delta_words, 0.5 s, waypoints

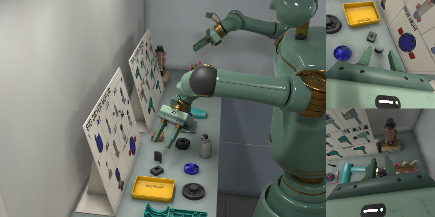R 168 646 1866, -77 64 5, 7 0 100, 24. L 19 781 1259, -43 71 -56, -79 -1 61, 47. Base. Camera 851, 1 46 89, 100 -3 0

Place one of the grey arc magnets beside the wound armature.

R right 0 L left 13 down 29 near 20 B500500500
